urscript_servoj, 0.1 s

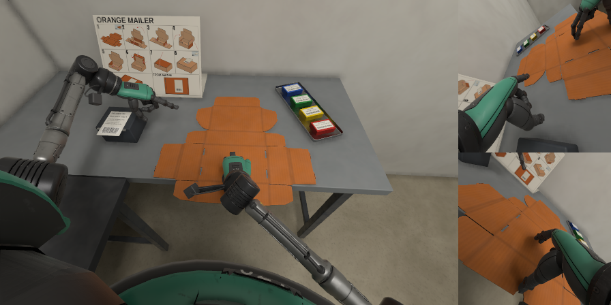R joints 15 9 -60 104 -17 -70 48, 383 100 868, 16 4 -99, 94 29 17, 96, tips 15 -13 123, 24 106 124, 6 106 125, -10 40 66, -22 39 60. L joints 30 38 3 64 72 -86 -72, 518 413 936, 6 -7 -100, -57 82 -9, 47, tips 15 -20 125, 25 -134 107, 6 -30 89, -10 -38 59, -21 -38 55. Torso joints 357. Base. Head 15 51. Camera 86 20 1407, 58 16 -80, 26 -97 -1
servoj([0.2664, 0.1539, -1.0513, 1.8109, -0.3052, -1.2203, 0.8410]) # right
rq_move(0) # right
set_thumb([0.015, -0.013, 0.123]) # right
set_index([0.024, 0.106, 0.124]) # right
set_middle([0.006, 0.106, 0.125]) # right
set_ring([-0.010, 0.040, 0.066]) # right
set_little([-0.022, 0.039, 0.060]) # right
servoj([0.5233, 0.6673, 0.0598, 1.1238, 1.2527, -1.4944, -1.2567]) # left
rq_move(130) # left
set_thumb([0.015, -0.020, 0.125]) # left
set_index([0.025, -0.134, 0.107]) # left
set_middle([0.006, -0.030, 0.089]) # left
set_ring([-0.010, -0.038, 0.059]) # left
set_little([-0.021, -0.038, 0.055]) # left
set_torso([0.357])
set_base([0.000, 0.000, 0.0000])
set_head([0.2618, 0.8932])

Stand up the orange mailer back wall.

servoj([0.2146, 0.2003, -1.0982, 1.8257, -0.5014, -1.1090, 0.9542]) # right
set_thumb([0.015, -0.012, 0.123]) # right
set_middle([0.006, 0.105, 0.125]) # right
servoj([0.5344, 0.6527, 0.0615, 1.0734, 1.2687, -1.4864, -1.3119]) # left
rq_move(126) # left
set_thumb([0.015, -0.020, 0.124]) # left
set_index([0.026, -0.140, 0.101]) # left
set_middle([0.006, -0.029, 0.080]) # left
set_base([0.000, 0.000, -0.0003])
